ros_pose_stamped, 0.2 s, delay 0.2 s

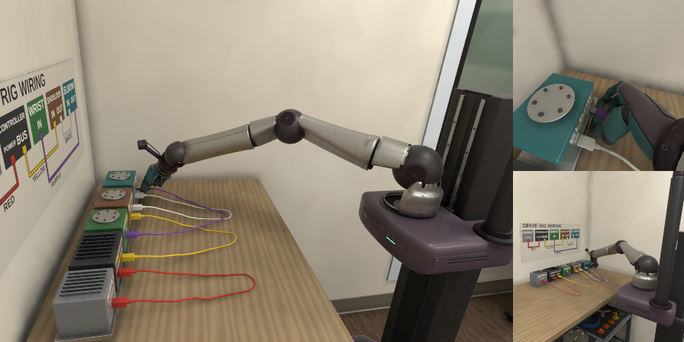R 753 -453 853, 54 0 -84, -3 -100 -2, 4, tips 17 33 107, 18 59 109, 7 44 64, -10 41 58, -21 38 54. Base. Camera 651 678 1380, -24 -90 -37, -97 23 7
pose: {position: {x: 0.7526, y: -0.4532, z: 0.8534}, orientation: {x: -0.959, y: 0.017, z: -0.282, w: 0.003}}
gripper: {position: 0.0038}
thumb: {thumb_x: 0.0171, thumb_y: 0.0327, thumb_z: 0.1071}
index: {index_x: 0.0180, index_y: 0.0590, index_z: 0.1091}
middle: {middle_x: 0.0067, middle_y: 0.0439, middle_z: 0.0638}
ring: {ring_x: -0.0097, ring_y: 0.0410, ring_z: 0.0576}
little: {little_x: -0.0205, little_y: 0.0384, little_z: 0.0541}
base: {forward: 0.0000, left: 0.0000, turn_left: 0.000}

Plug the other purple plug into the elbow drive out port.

pose: {position: {x: 0.7626, y: -0.4499, z: 0.8530}, orientation: {x: -0.959, y: 0.013, z: -0.284, w: 0.005}}
gripper: {position: 0.0000}
thumb: {thumb_x: 0.0208, thumb_y: 0.0561, thumb_z: 0.0915}
index: {index_x: 0.0238, index_y: 0.0345, index_z: 0.0906}
middle: {middle_x: 0.0067, middle_y: 0.0440, middle_z: 0.0637}
ring: {ring_x: -0.0098, ring_y: 0.0413, ring_z: 0.0570}
little: {little_x: -0.0198, little_y: 0.0384, little_z: 0.0545}
base: {forward: 0.0001, left: 0.0000, turn_left: 0.000}
